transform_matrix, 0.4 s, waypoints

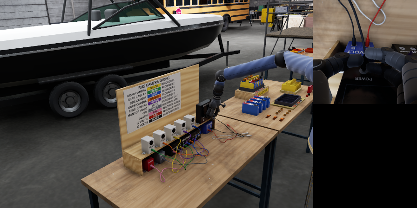R 663 -847 145, 16 -8 -98, 48 88 0, 3, tips 0 -14 159, 15 9 159, -15 13 161. Base. Camera 553 1134 1012, 26 -90 -35, -97 -26 -5
matrix: -0.863 0.478 0.164 0.663 0.471 0.878 -0.084 -0.847 -0.184 0.004 -0.983 0.145; gripper: 0.003; thumb: 0.000 -0.014 0.159; index: 0.015 0.009 0.159; middle: -0.015 0.013 0.161
base: 0.000 0.000 0.000

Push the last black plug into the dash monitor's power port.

matrix: -0.862 0.479 0.165 0.669 0.471 0.878 -0.086 -0.850 -0.186 0.004 -0.983 0.145; gripper: 0.000; thumb: 0.000 0.000 0.150; index: 0.015 -0.001 0.153; middle: -0.015 -0.002 0.153
